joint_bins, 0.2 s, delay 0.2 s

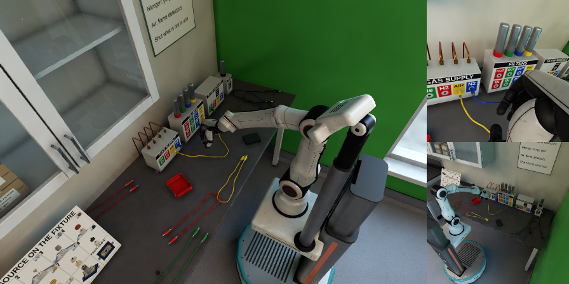R joints 8 -9 131 -21 20 48, 584 -52 1033, 23 27 -93, 76 -65 0, 9, tips 24 45 154, 25 88 156, 9 61 106, -14 57 94, -30 55 85. Torso joints 508. Base. Camera -8 682 2049, 39 -55 -73, -85 -51 -7

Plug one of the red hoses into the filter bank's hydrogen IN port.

105 144 111 96 140 168 15 128 128 128 128 128 128 128 128 128 128 128 128 128 128 128 128 128 128 128
